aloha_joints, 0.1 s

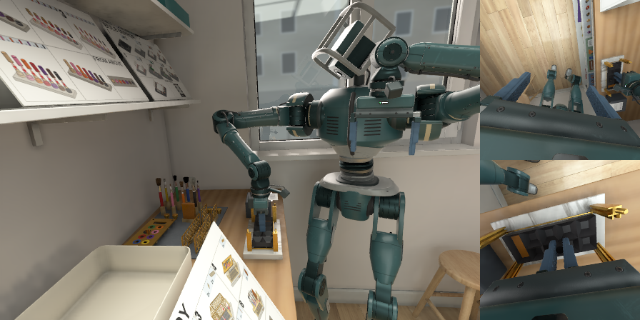R joints 91 55 -123 117 -105 61 130, 366 -241 66, 0 1 -100, 90 44 0, 13. L joints 110 34 -85 105 -69 101 -106, 402 111 379, 0 0 -100, 0 -100 0, 110. Torso joints 434. Base. Camera 1068 155 517, -80 -54 -24, -55 84 -6
[1.925, 0.600, -1.487, 1.834, -1.210, 1.761, -1.858, 1.00, 1.589, 0.957, -2.145, 2.041, -1.830, 1.065, 2.262, 0.12, 0.434, 0.000, 0.000, 0.000]

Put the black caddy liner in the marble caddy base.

[1.924, 0.599, -1.487, 1.834, -1.210, 1.761, -1.858, 1.00, 1.566, 0.948, -2.149, 2.024, -1.847, 1.048, 2.265, 0.00, 0.434, 0.000, 0.000, 0.000]
